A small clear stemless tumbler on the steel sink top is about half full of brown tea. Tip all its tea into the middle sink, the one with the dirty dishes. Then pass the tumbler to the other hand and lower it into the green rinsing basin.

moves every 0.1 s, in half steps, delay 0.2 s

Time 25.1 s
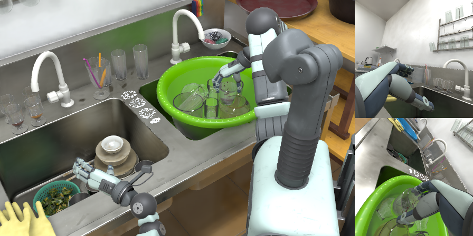C540 R540720547498600499400498504063t512498605i517573606m503575606r490570602e554632502 L434714454457523587581553525081t513510603i517411604m503411606r489410603e477717353

R501520497
R501508497
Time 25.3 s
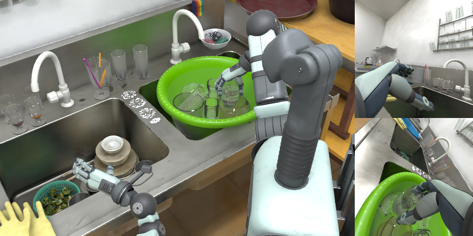C540 R541725547500600500400500502063t512498605i517573606m503574606r490570602e555635504 L434714454457523587581553525081t513510603i517411604m503411606r489410603e477717353

hold
Rt500511501
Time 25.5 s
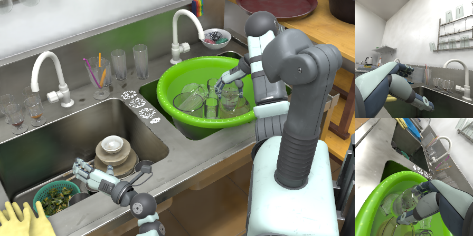C540 R541727547500600500400500503063t512498605i517573606m503574606r490570602e554637505 L434714454457523587581553525081t513510603i517411604m503411606r489410603e477717353

hold
hold
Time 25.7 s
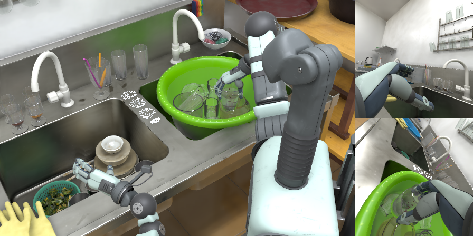C540 R541727547500600500400500503063t512498605i517573606m503574606r490570602e554637506 L434714454457523587581553525081t513510603i517411604m503411606r489410603e477717353

hold
hold
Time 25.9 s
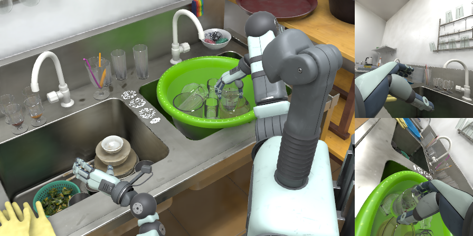C540 R541727547500600500400500503062t512499605i517573606m503574606r490570602e554637506 L434714454457523587581553525081t513510603i517411604m503411606r489410603e477717353

hold
hold
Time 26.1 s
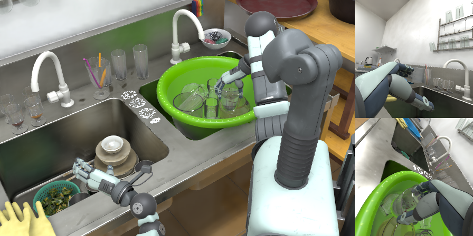C540 R541727547500600500400500503062t512499605i517573606m503574606r490570602e554637506 L434714454457523587581553525081t513510603i517411604m503411606r489410603e477717353

R501504497
R501512497
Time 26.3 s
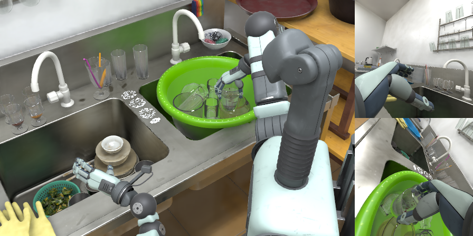C540 R541727547500600500400500503062t512499605i517573606m503574606r490570602e554637505 L434714454457523587581553525081t513510603i517411604m503411606r489410603e477717353

R504524498
R504532498
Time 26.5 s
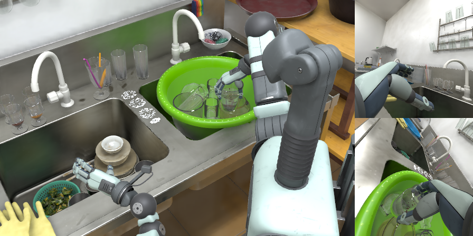C540 R541728547500600500400500503062t512499605i517573606m503574606r490570602e554637506 L434714454457523587581553525081t513510603i517411604m503411606r489410603e477717353

R503538496t501510501r500497500
R503538496
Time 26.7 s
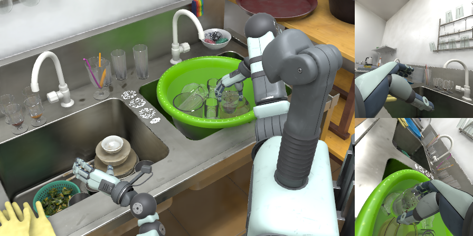C540 R542731547500600500400500503062t512499605i517573606m503574606r490570602e554638507 L434714454457523587581553525081t513510603i517411604m503411606r489410603e477717353

R503534496 L501500497
R501530497
